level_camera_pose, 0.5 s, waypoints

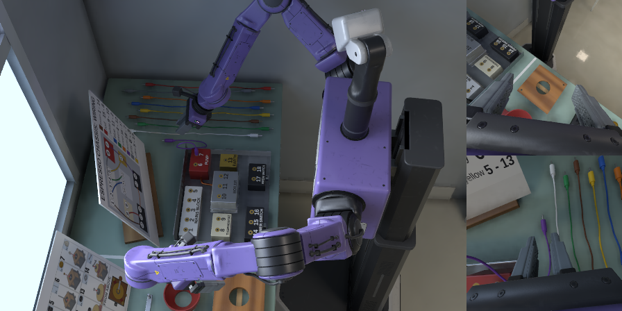R -217 1545 1162, -56 83 1, 1 0 100, 23. L -104 1375 606, 64 71 30, 42 0 -91, 94. Base. Camera 1624, -3 83 56, 100 3 0
R446886541444583501501500600023 L474844401564571530542500409094 B500500500

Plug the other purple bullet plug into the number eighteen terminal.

R436898541430571494491500600023 L474844402
